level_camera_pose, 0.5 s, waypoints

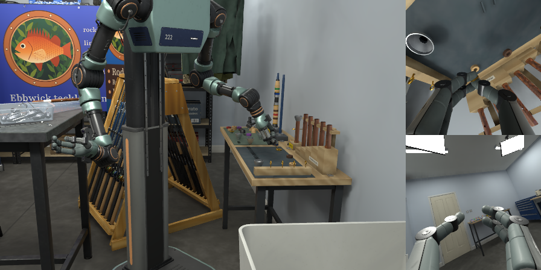R -439 270 1070, -35 -45 -82, -93 28 24, 31, tips 0 -25 145, 12 23 147, -12 23 147. L 331 381 1552, 53 85 4, 47 -33 82, 0, tips 0 5 144, 12 -1 145, -12 -2 146. Base. Camera 496, 0 22 97, 100 -1 0
R390567517465455418407528524031t500500500i500500500m500500500 L583595638553585504547467582000t500500500i500500500m500500500 B500500500

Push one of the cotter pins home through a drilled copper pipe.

L598588668591541507524435572000t500493497i500505498m500507497
